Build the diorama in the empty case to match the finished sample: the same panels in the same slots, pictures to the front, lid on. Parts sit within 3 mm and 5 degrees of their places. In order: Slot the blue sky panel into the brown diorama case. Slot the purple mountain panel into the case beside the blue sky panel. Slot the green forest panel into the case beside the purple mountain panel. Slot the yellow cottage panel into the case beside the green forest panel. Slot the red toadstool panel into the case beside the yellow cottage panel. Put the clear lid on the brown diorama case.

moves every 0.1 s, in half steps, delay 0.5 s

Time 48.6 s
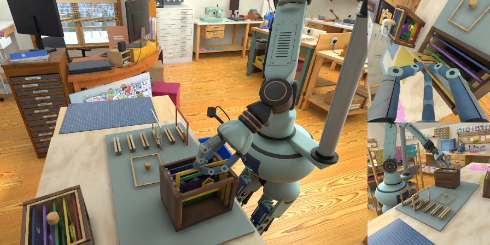C531 R514603360432569474563573528008t500479647i508502646m494502645e577500436

hold
R502498500i498500499m501500499
Ri499500500m501500500
R502496498t500498500i502501500m499501500
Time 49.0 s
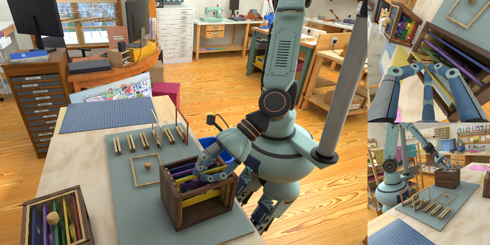C531 R514606360432569474563573528008t500479647i508502646m494502645e576501434

R502492498t500495500i503502500m497502500
R500480500i508507499m490507500
R498468504500498500500t500501500i508508499
R497460518498488500500t500504500i506506500m493506501
R494458534498478498500i502503501
R490466553498468498500
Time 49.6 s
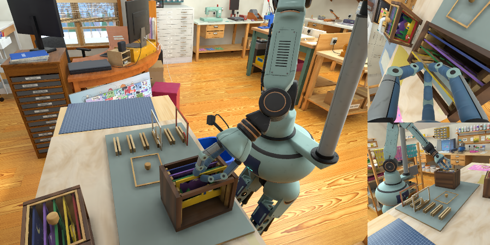C531 R514605360432569474563573528013t500477647i512503647m492503646e576500434

R490480567498462498500
R489494575500460496500
R489506581506462494500
R488510585506464496500
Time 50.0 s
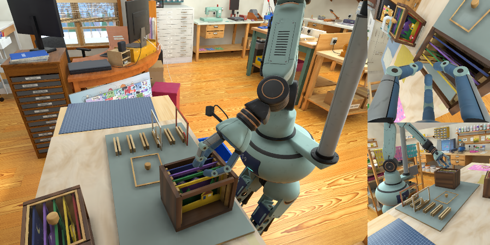C531 R514597363435569467560573533025t500478647i518510646m483509646e580498445

R487510583502464500500
R484510585502464500500
R484512589506464496500
R484512593506464494500
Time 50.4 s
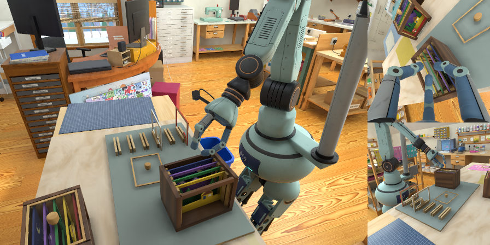C531 R511594379449570450549571550025t500479647i518510647m483510647e591496458

R481512599504460494500
R481514605502456496500
R479514611500454496500
R479512611498450496500
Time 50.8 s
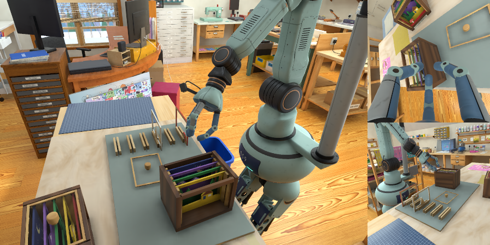C531 R508596400467572439532570564025t500479647i518510647m483510647e594496455

R479514609496446496500
R479514607494446496500
R479516601494448498500
R483520583494458498500
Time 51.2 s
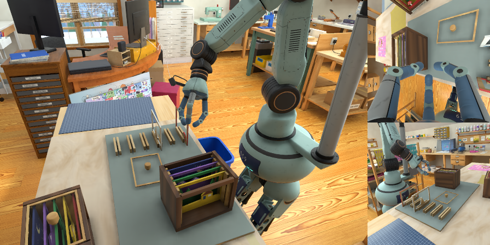C531 R504598424490572432510569572025t500479647i518510647m483510647e579497453

R486526563496472498500
R491524542500484500500
R497518522
hold
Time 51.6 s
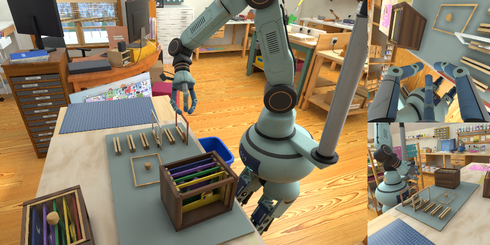C531 R501601444515569429485572568025t500479647i518510647m483510647e556505463

hold
hold
hold
R498510502
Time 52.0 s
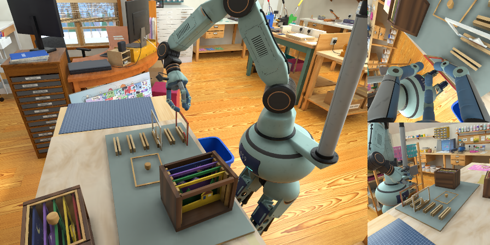C531 R499605454525568431477573564025t500479647i518510647m483510647e547510469

R496520504
R498526504498502500500
R498528502
R500524500
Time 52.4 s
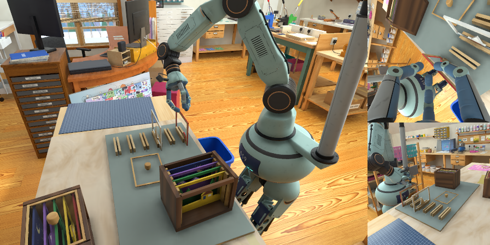C531 R499606454525568431477573564025t500479647i518510647m483510647e547510469

R500516500
R500508500
hold
hold
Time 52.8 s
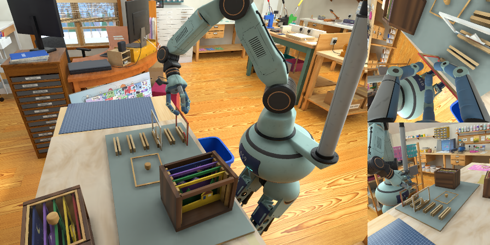C531 R499611455524567430477574564025t500479647i518510647m483510647e543512470

Ri492495500m509495500
Ri488493498m511493498
Ri488493497m512493497
Ri492495497
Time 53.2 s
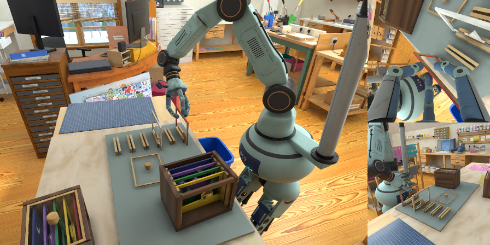C531 R499613455524568430477574564025t500479647i518510647m483510647e542513471

Ri492496497m507497497
Ri488496496m510496496
Ri485496493m514496494
Ri482496491m517496492
Ri480497488m521497489
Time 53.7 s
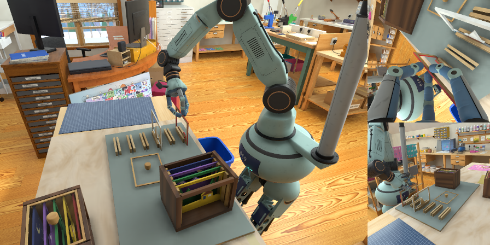C531 R499613455524568430477574564010t500479647i509503646m492503646e542513471

Ri480498488m522498487
hold
hold
R500494500
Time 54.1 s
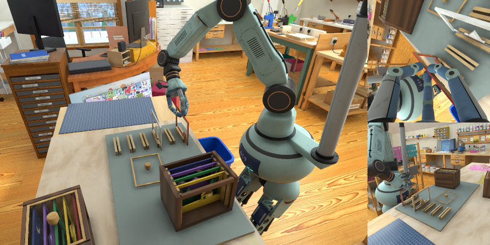C531 R499613455524568430477574564008t500479647i507502646m492501646e542513471

R500482498
R502462494
R505440486
R512426465
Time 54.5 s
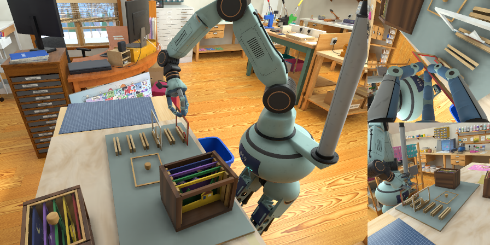C531 R499613455524568430477574564008t500479647i507502646m493502646e542513471

R520416443500500498500
R525412425500502498500
R526416415500506500500
R526426404500518500500
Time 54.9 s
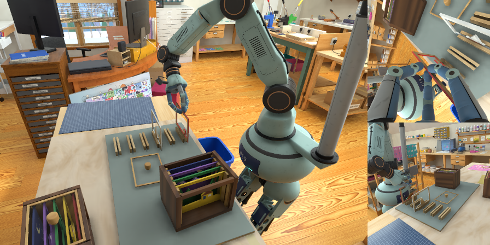C531 R499605454524568431477574564008t500479647i507502646m493502646e547510468

R523438395500532500500
R519458389500542500500
R518476385498550500500
R515490389498552502500
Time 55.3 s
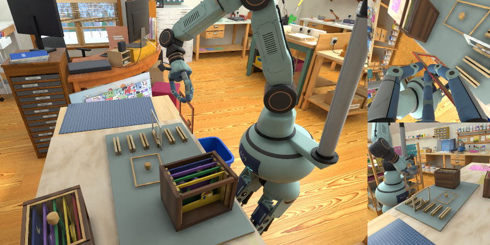C531 R505584436522569430480573565008t500479647i507502646m493502646e563502459

R515496395498550502500
R514500407496548504500
R511502419494544506500
R511502427491540507500
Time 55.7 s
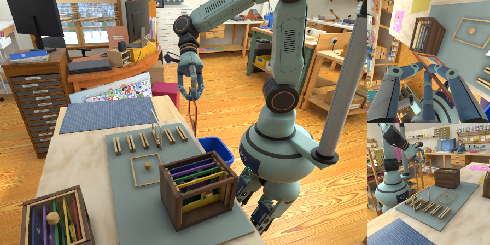C531 R508576414502569427499573569008t500479647i507502646m493502646e585496452

R510500433488538507500
R510500443485534509500
R507500448485532509500
R505502452492532505500
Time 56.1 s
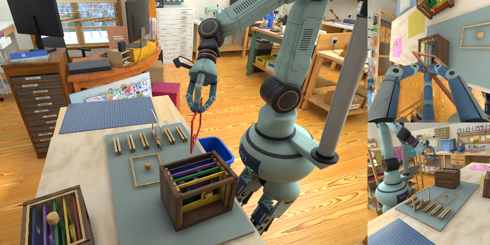C531 R511576393476567430521574563008t500479647i507502646m493502646e602496457

R507504452500532498500
R509502451502534496500
R507498448498538498500
R504492446500540496500
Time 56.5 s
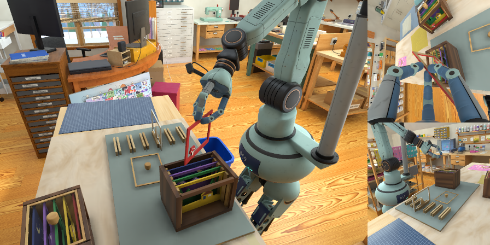C531 R513575378452557433533582547008t500479647i507502646m493502646e603497465

R504494446509540489500
R507502450511536487500
R507508452509526491500
R504508462504516496500
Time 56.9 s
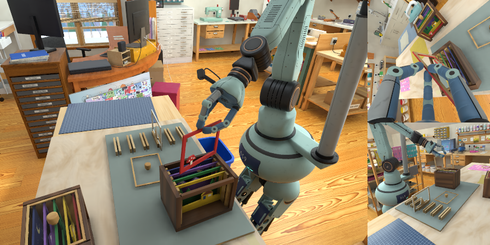C531 R514576369439559447545581538008t500479647i507502646m493502646e593496466

R504506474
R501504488
hold
R500500500
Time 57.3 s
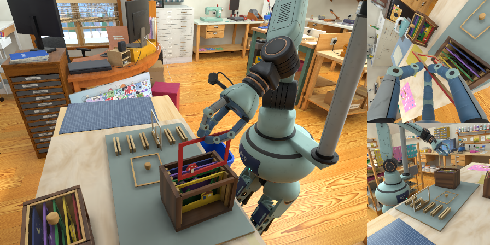C531 R516577358433567468561574529008t500479647i507502646m493502646e584497452

hold
hold
R500502500
R502504502
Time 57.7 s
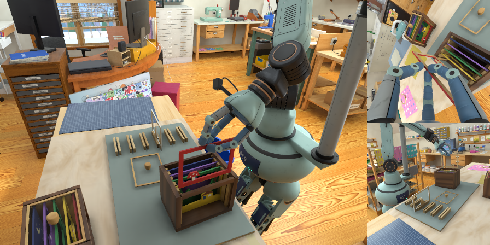C531 R516578355433568470562574528008t500479647i507502646m493502646e582497448

R502506504502502500500
R502508504
R502512502
R502518502
R500526500
R500532500
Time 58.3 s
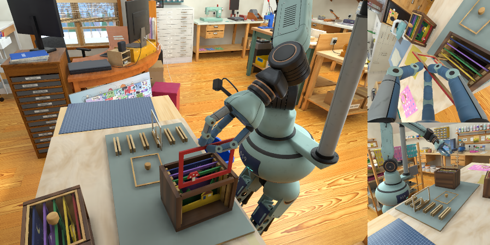C531 R516578355433568470562574528008t500479647i507502646m493502646e582497448

R500542500
R502552500
R502558498
R500558498
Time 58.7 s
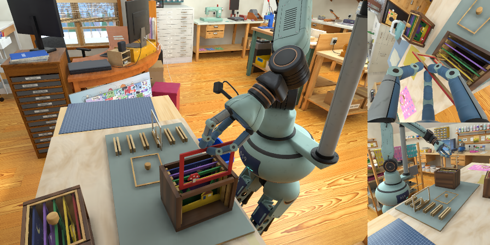C531 R517581356432568471562574528008t500479647i507502646m493501646e582497446

R500554500
R502548500
R502534500
R502518500
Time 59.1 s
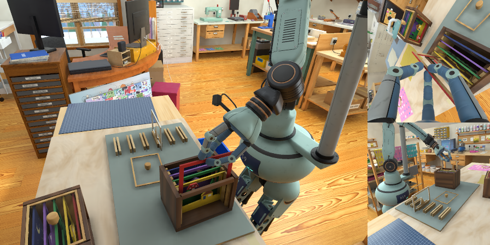C531 R517593355432568471562574528008t500479647i507502646m493502646e579499440

R502506500
hold
hold
Ri497501499m502501499
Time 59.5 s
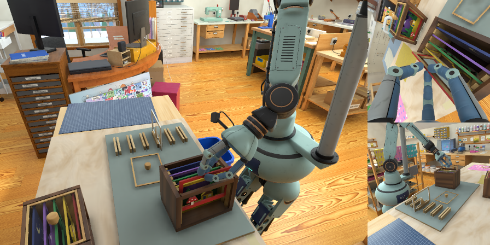C531 R517604355432568471562574528008t500479647i507502646m493501646e577501433

Ri499500500m501500500
R502496500t500499500i500501500m499501500
R500490502t500496500i502502500m498502500
R498478502t500494500i503503499m496503499
R493464508498500500500t500498500i510508499m490508500
R476456525496502502500t500504500i508507500
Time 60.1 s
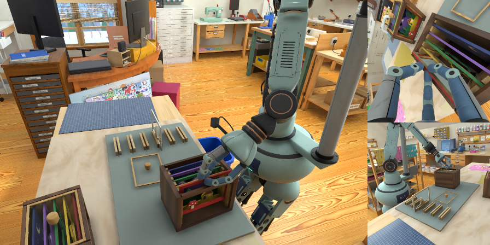C531 R517605355432568471562574528009t500479647i509501646m493501646e576501433

R453456545496504506500m494505501
R431470568496506506500i502502501
R416488583496510506500
R412510584498512504500
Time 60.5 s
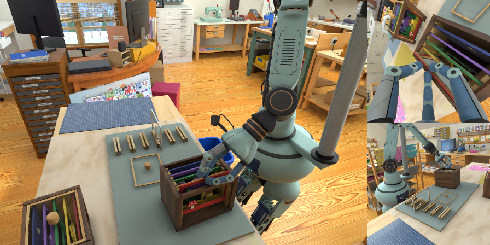C531 R516601356432568471562574528016t500474647i511504646m490504645e578500436

R414532585502514502500
R419552581502514498500
R421566575502514496500
R423574573504516494500m500501500
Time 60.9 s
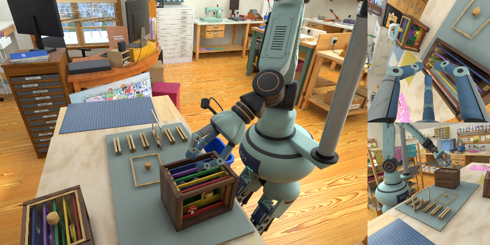C531 R504593367429564471560576523025t500479647i518510646m482510646e580498446

R429576568502516494500
R444574552502512496500
R461566538502508498500
R481548519500504500500
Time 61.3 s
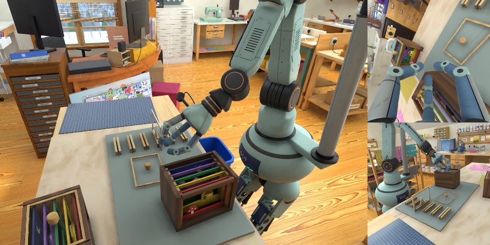C531 R483603388427565479563576517025t500479647i518510647m482510646e572500442

R496532506
R502516500
hold
hold
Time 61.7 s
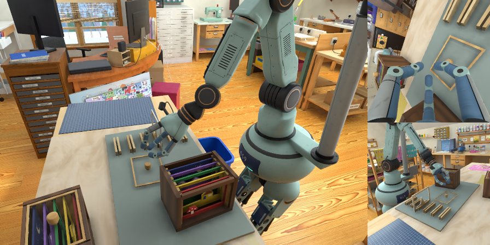C531 R471617399428568486567573513025t500479647i518510647m482510646e558506436

R500510502t500494500i504503500m495503500
R498520502t500492500i506504500m493504500
R498530502
R500534504
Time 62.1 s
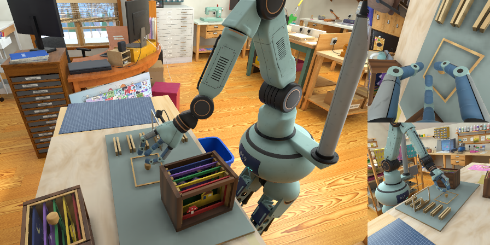C531 R470623401428568487567574512025t500479647i518510647m482510646e555508435

R500530504
R500526502
R502520500
R502512500
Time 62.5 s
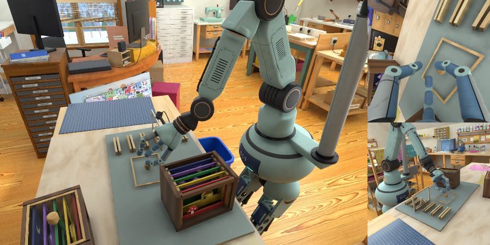C531 R470627401428568487567574512038t500472647i523513647m477514646e552510433

R500506500
hold
hold
hold
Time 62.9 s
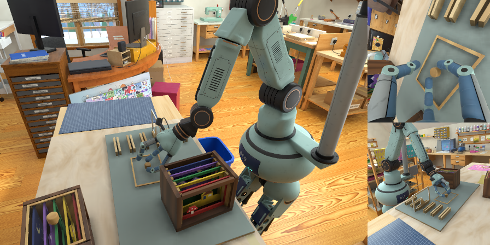C531 R470633402428568487567574512041t500471647i524514647m475514646e547513431

Ri491495502m509495502
hold
Ri490494500m509495501
Ri489494498m511493498
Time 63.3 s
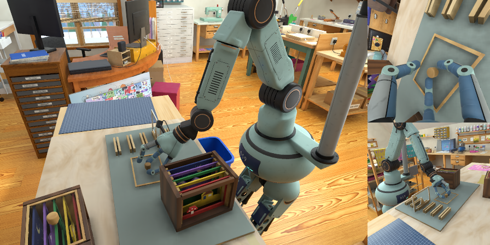C531 R470634401428568487567574512041t500471647i524514647m475514646e547513431

Ri486492496m513492497
Ri485493495m514493496
Rm516495495
Ri486498495
Rm516497494
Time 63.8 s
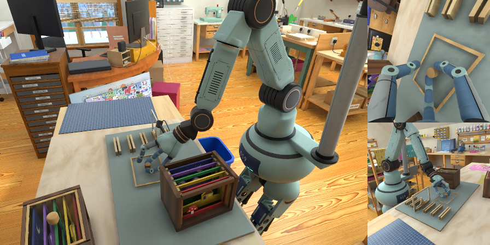C531 R470634401428568487567574512029t500471647i517509649m482510649e547513431

hold
hold
R500492500
R502482500
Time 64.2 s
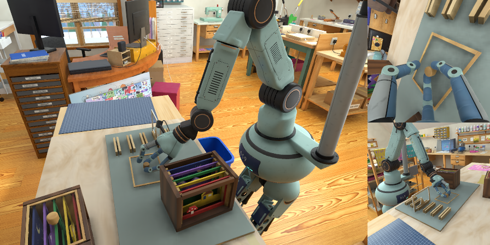C531 R470634401428568487567574512025t500471647i516505650m484505650e547513431

R504460496
R507438492
R511418491
R515404487
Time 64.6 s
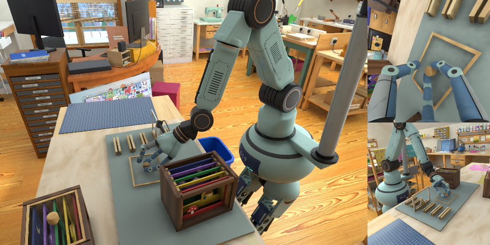C531 R470633401428568487567574512025t500471647i516505650m484505650e547513431

R517400485500502500500
R519404481502508502500
R526420472502518502500
R537438462502532502500
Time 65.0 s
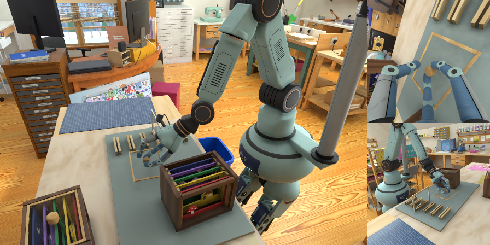C531 R471623400428568487567574512026t500471647i516505650m484505650e557506436

R543462459502544502500
R543480457502550504500
R541492457502552504500
R539500456502554504500
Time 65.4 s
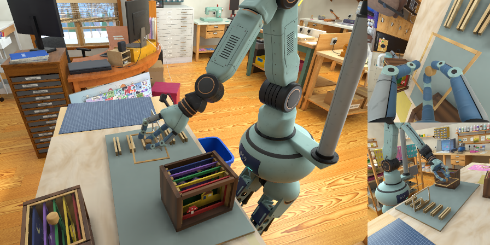C531 R476600396426567492566574507026t500471647i516505650m484505650e572500442

R539504458504556504500
R539504458504556506500
R539502458502556506500
R537502460502554506500
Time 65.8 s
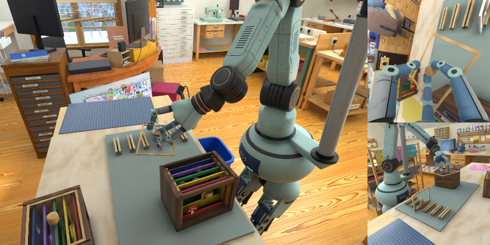C531 R485594388426566515564575488026t500471647i516505650m484505650e571502434

R537502462504554506500
R537504460504554504500
R537504460502552504500
R534504464502550506500
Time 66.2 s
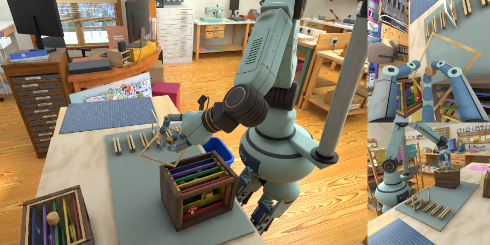C531 R494594380437563545552577464026t500471647i516505650m484505650e565510416

R532506468504538504500
R528508472504524502500
R521508479502512502500
R513506489500504502500
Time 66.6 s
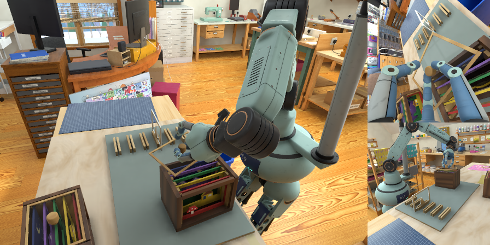C531 R503595372459562567533579448026t500471647i516505650m484505650e561522401

hold
hold
R500500500
hold
